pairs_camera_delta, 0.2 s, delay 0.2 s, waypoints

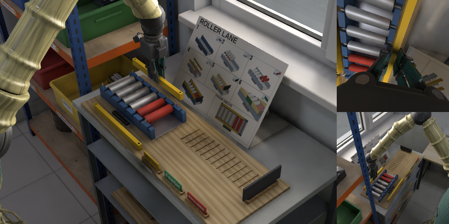R -42 -133 1772, 5 77 64, 80 -41 44, 14. Camera 1128, -5 -78 -63

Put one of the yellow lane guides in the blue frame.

position x=-11 y=+7 z=-10 rotation rx=-0.5 ry=-0.5 rz=-0.2 grip=-6
